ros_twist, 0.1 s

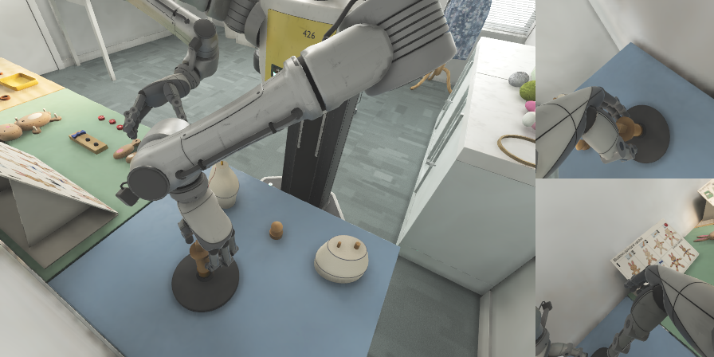R 541 -79 251, 60 67 -43, 72 -69 -7, 104, tips 9 -10 133, 25 112 135, 7 113 135, -11 113 131. L 643 154 112, 2 -30 -95, 6 -95 30, 49, tips 13 -18 134, 25 -83 136, 6 -83 136, -11 -84 131. Base. Camera 811 430 602, -59 -43 -68, -62 78 5

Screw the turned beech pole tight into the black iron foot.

right_twist: {linear: {x: 0.000, y: 0.000, z: 0.000}, angular: {x: 0.00, y: 0.00, z: 0.00}}
right_gripper: {position: 0.104}
right_thumb: {thumb_x: 0.000, thumb_y: 0.000, thumb_z: 0.000}
right_index: {index_x: 0.000, index_y: 0.000, index_z: 0.000}
right_middle: {middle_x: 0.000, middle_y: 0.000, middle_z: 0.000}
right_ring: {ring_x: 0.000, ring_y: 0.000, ring_z: 0.000}
left_twist: {linear: {x: 0.000, y: 0.000, z: 0.000}, angular: {x: -0.02, y: -0.09, z: 2.16}}
left_gripper: {position: 0.049}
left_thumb: {thumb_x: 0.000, thumb_y: 0.000, thumb_z: 0.000}
left_index: {index_x: 0.000, index_y: 0.000, index_z: 0.000}
left_middle: {middle_x: 0.000, middle_y: 0.000, middle_z: 0.000}
left_ring: {ring_x: 0.000, ring_y: 0.000, ring_z: 0.000}
cmd_vel: {linear: {x: 0.000, y: 0.000}, angular: {z: 0.00}}
